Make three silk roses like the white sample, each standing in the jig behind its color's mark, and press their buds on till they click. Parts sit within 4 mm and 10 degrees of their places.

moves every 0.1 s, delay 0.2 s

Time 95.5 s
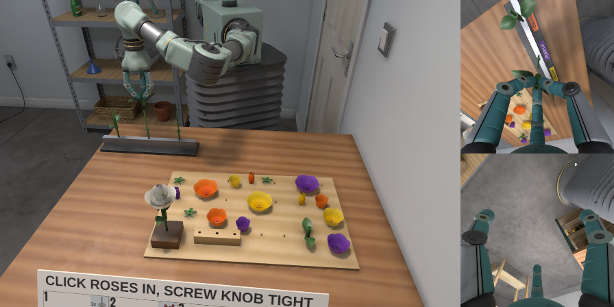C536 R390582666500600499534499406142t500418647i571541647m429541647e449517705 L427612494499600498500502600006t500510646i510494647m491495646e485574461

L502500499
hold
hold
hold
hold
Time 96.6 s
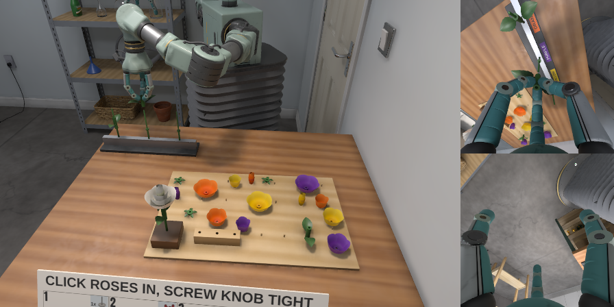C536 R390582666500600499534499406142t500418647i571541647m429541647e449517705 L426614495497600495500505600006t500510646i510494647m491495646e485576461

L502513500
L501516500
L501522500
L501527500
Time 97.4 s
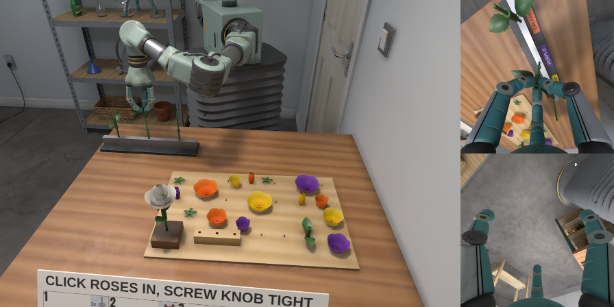C536 R390582666500600499534499406142t500418647i571541647m429541647e449517705 L426626495496600495500505600006t500510646i510494647m491495646e486583460

L501516500
hold
hold
hold
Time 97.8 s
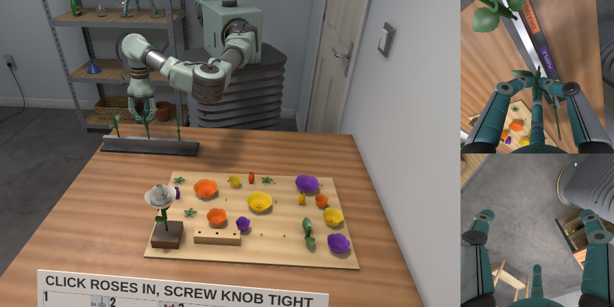C536 R390582666500600499534499406142t500418647i571541647m429541647e449517705 L426635495496600495500505600006t500510646i510494647m491495646e486588460

hold
Lt500496498i495503497m505503497
Lt500499500i499500500m501500500
Lt500502500i501499500m499499500
Lt500503500i502499500m498499500
Lt500504499i503498499m497498499
L501499500t500507500i506496500m493496500
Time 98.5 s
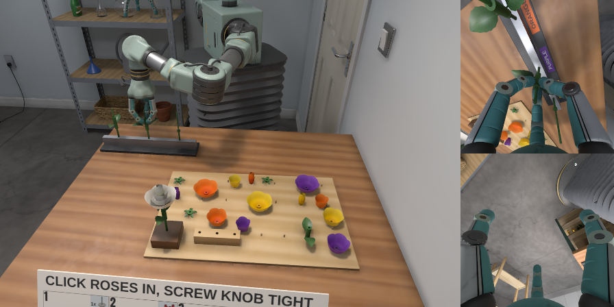C536 R390582666500600499534499406142t500418647i571541647m429541647e449517705 L426636495496600495500505600008t500511647i511493647m490494647e487588460

Li505497500
hold
Lt500502500m498499500
hold
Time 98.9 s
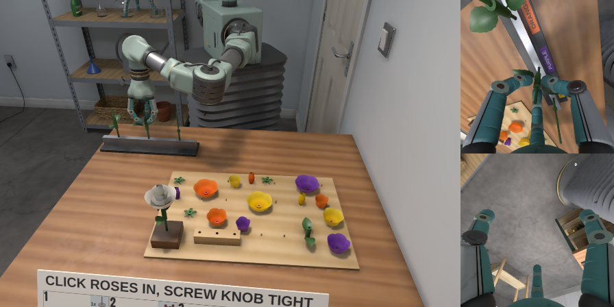C536 R390582666500600499534499406142t500418647i571541647m429541647e449517705 L426636495496600495500505600020t500518646i516491647m484491647e487588460

L502494499
L504484498e498495501
L512476491500499500500
L526473479500497500500
L540477466500494500500
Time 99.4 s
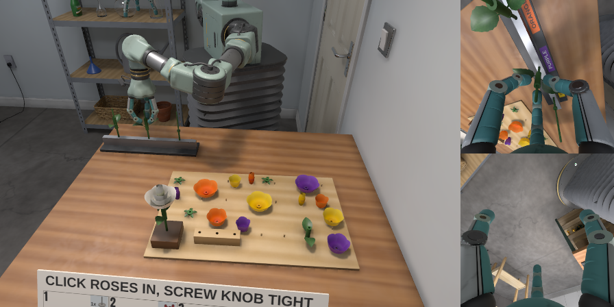C536 R390582666500600499534499406142t500418647i571541647m429541647e449517705 L426635494496600495500505600024t500520646i517490647m483490647e487588460

L551482458500493500500
L555488454500492500500
L556493453500491500500
L556496452499490499500
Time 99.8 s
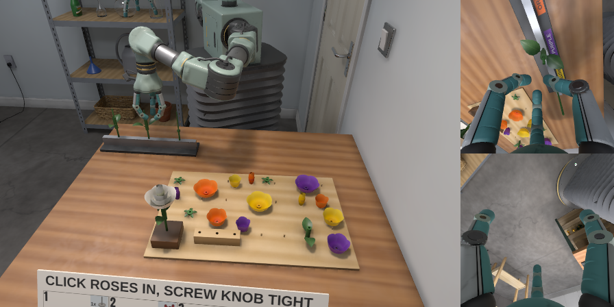C536 R390582666500600499534499406142t500418647i571541647m429541647e449517705 L436627486496600495495505600024t500520646i517490647m483490647e499584457

L556498452499489499500
L557499452499488499500
L557500453500488499500
L557501453499488500500
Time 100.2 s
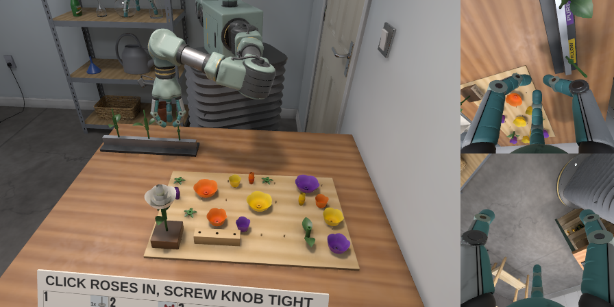C536 R390582666500600499534499406142t500418647i571541647m429541647e449517705 L454625470497600494485506599024t500520646i517490647m483490647e522582456

L556501453499487500500
L556502452499487500500
L556503453499486499500
L556504453499487499500
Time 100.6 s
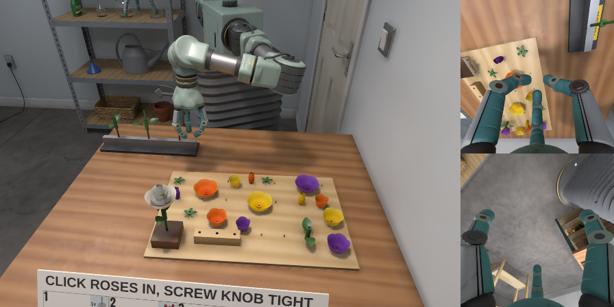C536 R390581666500600499534499406142t500418647i571541647m429541647e449517705 L470626457498600494473506596024t500520646i517490647m483490647e542581459

L556505453499487500500e535500516
L556505453499487500500
L556506453499487500500
L556507453498487500500
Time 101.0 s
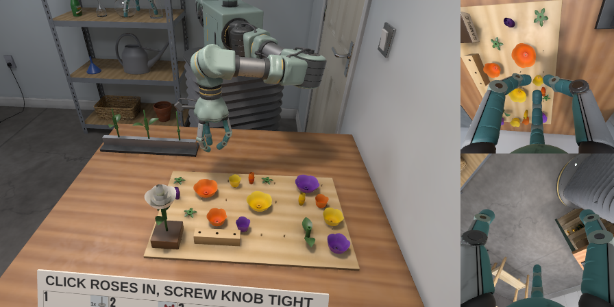C536 R390581666500600499534500406142t500418647i571541647m429541647e449517705 L490628440500600493458506590024t500520646i517490647m483490647e556579465

L556508453498487500500
L556508453498487500500e513501508
L556509454499487500500
L555510454499488500500
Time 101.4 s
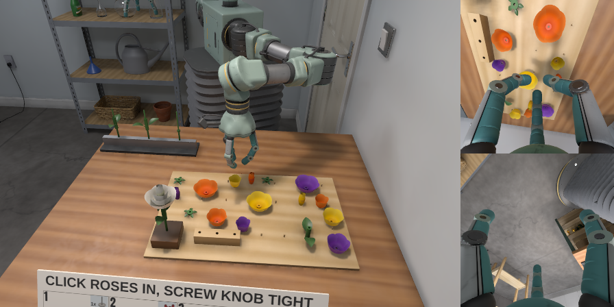C536 R390581666500600500534500406142t500418647i571541647m429541647e449517705 L508630424501600492445507583024t500520646i517490647m483490647e564579470

L555511454498489499500
L555512454498490499500
L555514454498490499500e487505492
L553517456499491500500e479507487
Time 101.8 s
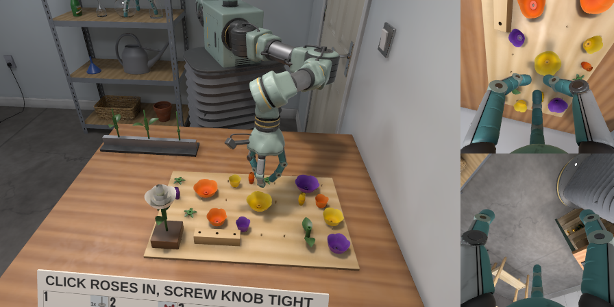C536 R390581666500600500534500406142t500418647i571541647m429541647e449517705 L526634409501600492434507575024t500520646i517490647m483490647e566579471

L549519458498492500500e473510483
L542521465499494500500
L531521474498496500500
L519517484499497499500
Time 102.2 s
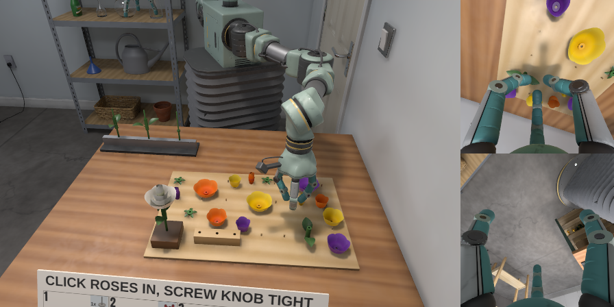C536 R390582666500600500534500406142t500418647i571541647m429541647e449517705 L543639394502600491426508567024t500520646i517490647m483490647e560581467

L509510492
hold
L501500500499500500500
hold
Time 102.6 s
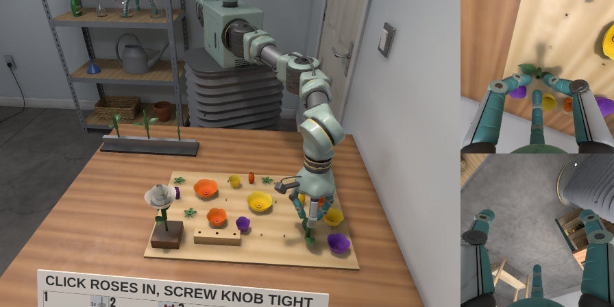C536 R390581666500600500534500406142t500418647i571541647m429541647e449517705 L551646387503600491424508564024t500520646i517490647m483490647e552583463

hold
L501504502
L501511503
L502517503
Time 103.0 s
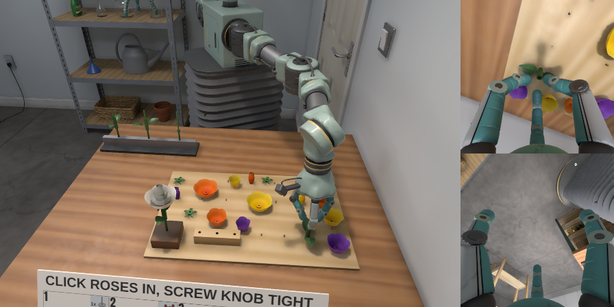C536 R390581666500600500534500406142t500418647i571541647m429541647e449517705 L551646387503599490424509564024t500520646i517490647m483490647e552583463

L501520502
L501517501
L500514501
hold
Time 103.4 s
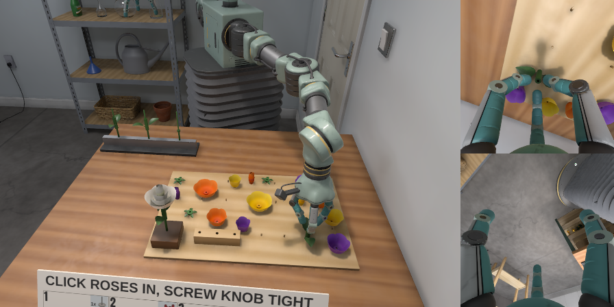C536 R390581666500600500534500406142t500418647i571541647m429541647e449517705 L552651387503599490424509564024t500520646i517490647m483490647e552584463

hold
hold
hold
hold
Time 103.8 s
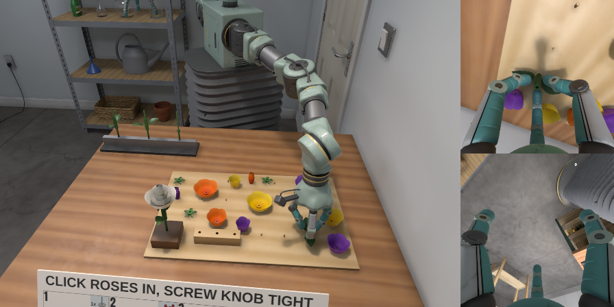C536 R390581666500600500534500406142t500418647i571541647m429541647e449517705 L552655387503599490424509564024t500520646i517490647m483490647e551585463

hold
hold
L500498502
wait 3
Lt500496500i496503500m504502500
Lt500495500i495503500m504503500
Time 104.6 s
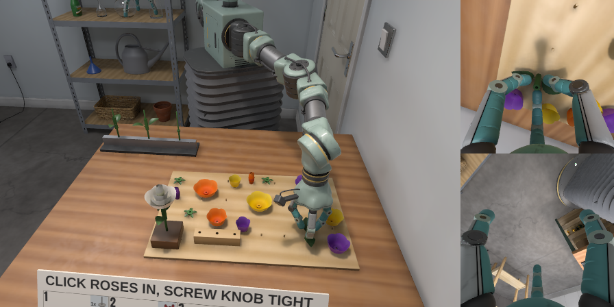C536 R390581666500600500534500406142t500418647i571541647m429541647e449517705 L551655388503599490424509564024t500520646i517490647m483490647e551585463

Lt500495500m504503500
Lt500495500i495503500m505503500
Lt500495500i495503500m505503500
Lt500495500i495503500m505503500
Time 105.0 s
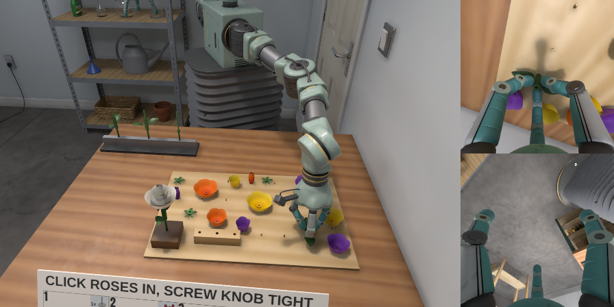C536 R390581666500600500534500406142t500418647i571541647m429541647e449517705 L551655388503599490424509564014t500515647i513493647m486492647e551585463

Lt500495500i495503500m505503500
Lt500498498i496503497m504502497
Lt500495496i491505494m508505494
Lt500492495i487507491m512507492
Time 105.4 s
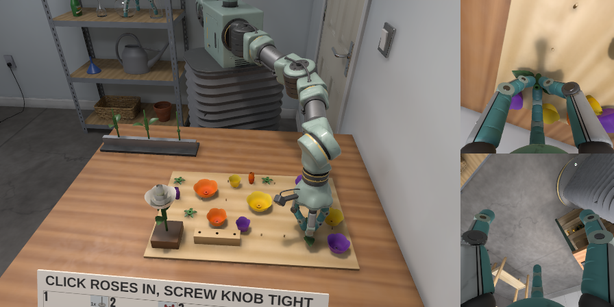C536 R390581666500600500534500406142t500418647i571541647m429541647e449517705 L551655388503599490424509564007t500511647i510494648m489494648e551585463

L500497502i488506493
L500488502m511505494
L499477504i489506494
L494463510
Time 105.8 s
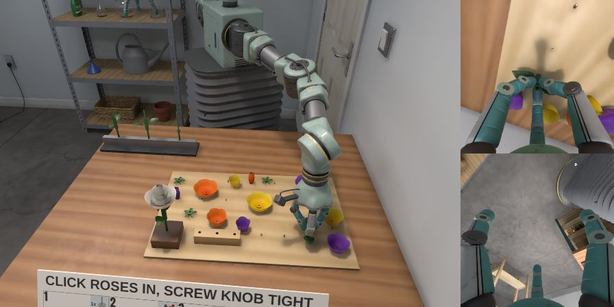C536 R390581666500600500534500406142t500418647i571541647m429541647e449517705 L551655388503599490424509564005t500511646i509495646m490495646e551585463

L485453518e526488512
L476449529500500500500e532487516
L468451537e532488519
L463457544501500500500e527487517
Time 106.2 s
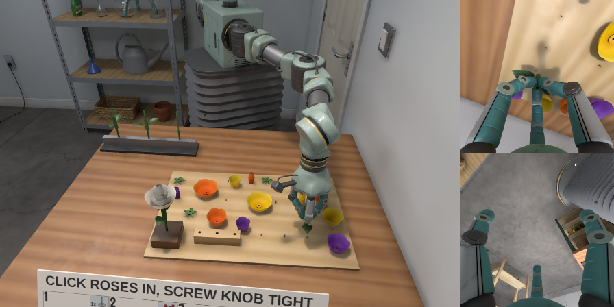C536 R390581666500600500534500406142t500418647i571541647m429541647e449517705 L549644391503599490424509564005t500511646i509495647m490494646e557583465

L459463548e522489515
L457468550502500501500m510507494e515491510
L455472551e511493508
L455475552502500501500e506493505
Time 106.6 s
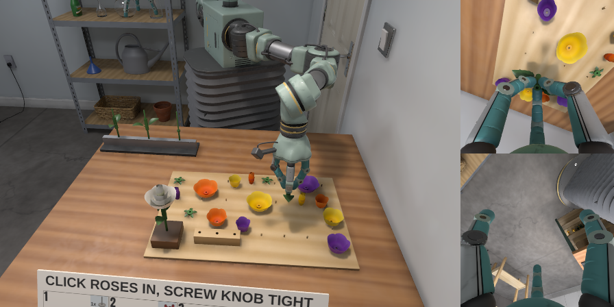C536 R390582666500600500534500406142t500418647i571541647m429541647e449517705 L538632402503599490424509564005t500511646i509495647m490494646e566579471

L455477553e501495501
L454479553502500500500e497498498
L453480553502500501500e493499495
L453482554e487499491
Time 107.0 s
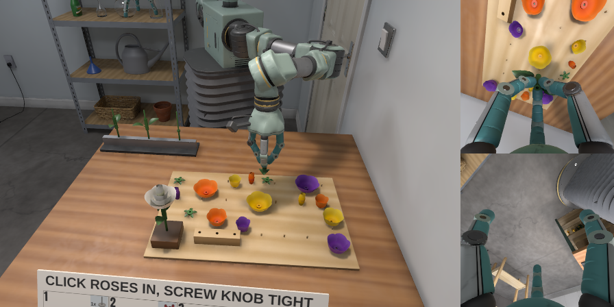C536 R390582666500600500534500406142t500418647i571541647m429541647e449517705 L522623420503600491424508564005t500511646i509495647m490495646e570576474

L453483554502500501500e484501489
L454484554e479502486
L453485554502500501500e471504482
L453486554
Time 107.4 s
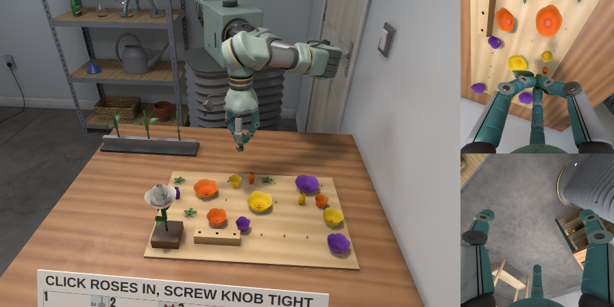C536 R390581666500600500534500406142t500418647i571541647m429541647e449517705 L507617437502600492424507564005t500511646i509495647m490495646e567576472

L453487554502500501500
L453488554502500500500
L454489554502500500500
L453490554502500500500
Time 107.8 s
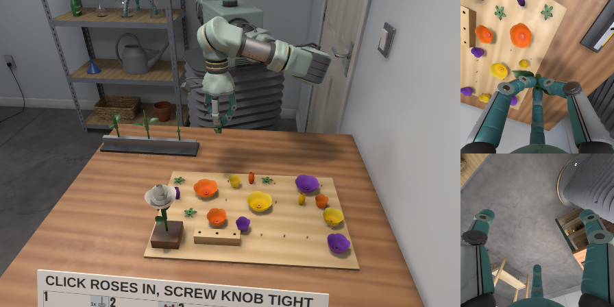C536 R390581666500600500534500406142t500418647i571541647m429541647e449517705 L491613454502600494424505564005t500511646i509495647m490495646e558577466

L453491554502500501500
L453493554
Re499500499 L453494554e428502488
L455496553e429494493
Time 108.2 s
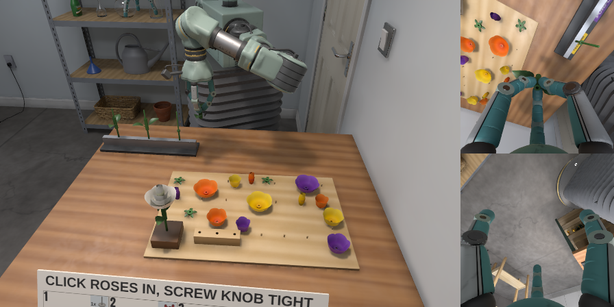C536 R390582666500600500534500406142t500418647i571541647m429541647e449517705 L476610471502600495424504564005t500511646i509495647m490495646e540579459

L458499550501500500500e434491497
L466502540e448491500
L475506529
L486505516
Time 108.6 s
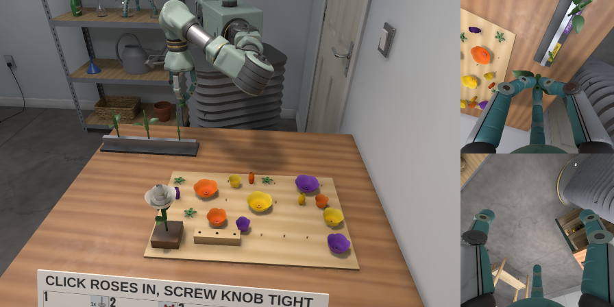C536 R390582666500600500534500406142t500418647i571541647m429541647e449517705 L461610487501600496424504564005t500511646i509495647m490495646e517579455

L495503508501500501500
hold
hold
L501499500
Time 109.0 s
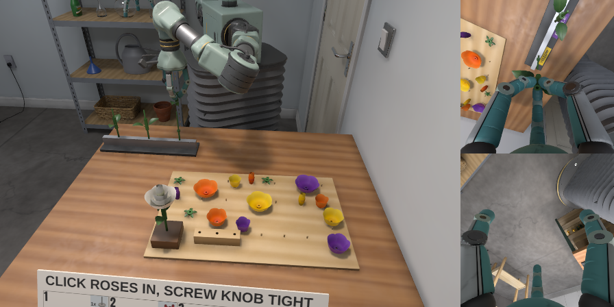C536 R390582666500600500534500406142t500418647i571541647m429541647e449517705 L456611493501600497424503564005t500511646i509495647m490495646e507578456

hold
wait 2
L501499499
hold
hold
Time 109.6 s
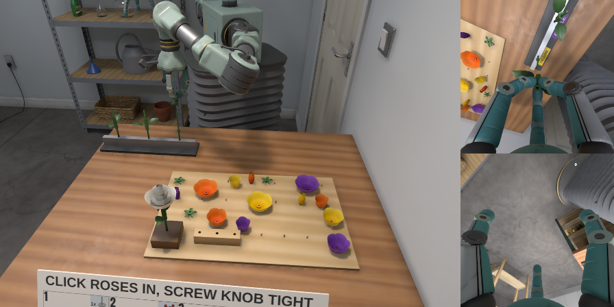C536 R390582666500600499534499406142t500418647i571541647m429541647e449517705 L456612493501600497424503564005t500511646i509495647m490495646e507578456

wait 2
L499505499498500500500
L498510498497500500500
L498514499
L499513499
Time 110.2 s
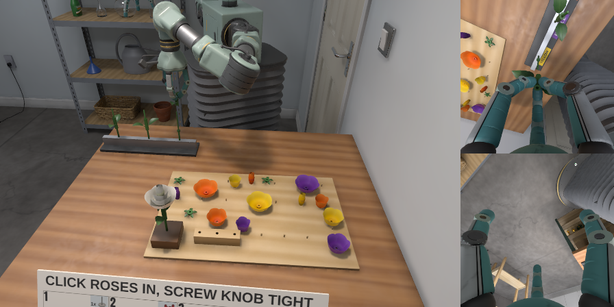C536 R390582666500600499534499406142t500418647i571541647m429541647e449517705 L456612492501600497424503564005t500511646i509495647m490495646e508578456

L500511500
L501511500
L501513501500500501500
L501516501
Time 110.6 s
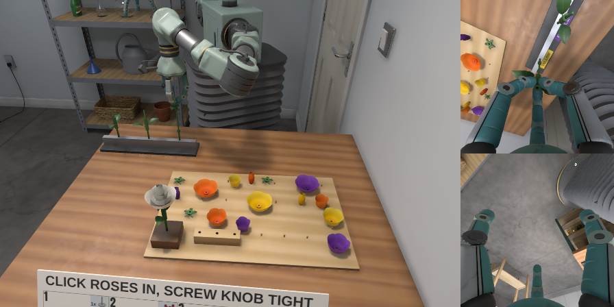C536 R390582666500600499534499406142t500418647i571541647m429541647e449517705 L455616492501600494424504564005t500511646i509495647m490495646e507580456

L500522501
L500526501
L500530501t500492496i489506493m510505495
L500531501
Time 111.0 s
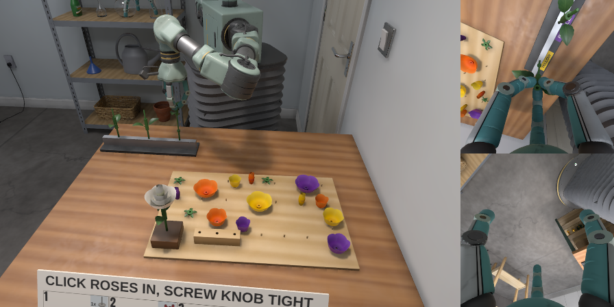C536 R390582666500600499534499406142t500418647i571541647m429541647e449517705 L455622492501600494424504564005t500511646i509495647m490495646e509583456

L500528500
L500524500
L501515500
L501508501
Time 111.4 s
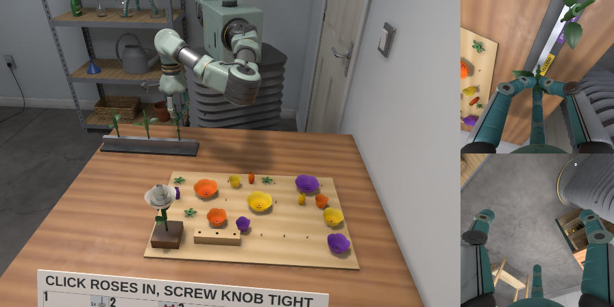C536 R390582666500600499534499406142t500418647i571541647m429541647e449517705 L454632492501600495424504564005t500511646i509495646m490495646e510588456

hold
hold
hold
Li490505494
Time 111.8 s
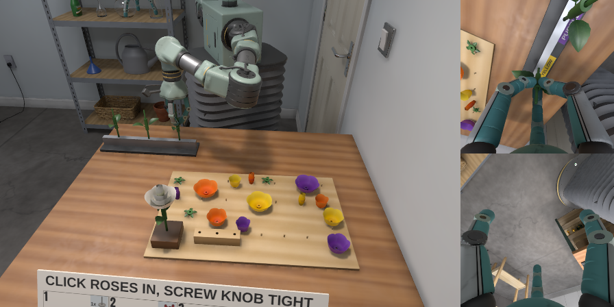C536 R390582666500600499534499406142t500418647i571541647m429541647e449517705 L454636492501600494424504564005t500511646i509495646m490495646e511589456

Lt500503501i499500500m500501500
Lt500527507i520488506m480489506
Lt500551506i548472505m456474505
Lt500557501i553469501m449469502
Lt500544495i549472498m462477497
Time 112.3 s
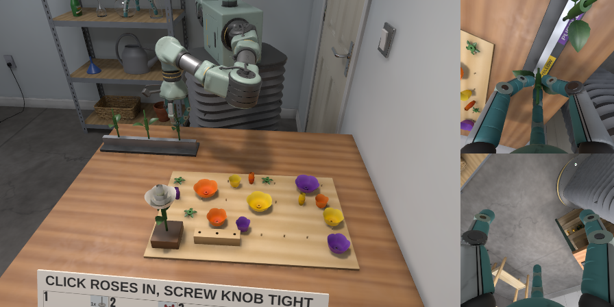C536 R390582666500600499534499406142t500418647i571541647m429541647e449517705 L454636492500600494424504564027t500525651i517490650m481490650e511589456

Lt500525494i542476496m474485493
Lt500510496i522487493
Lt500505498i509495496
Lt500503499i504498498
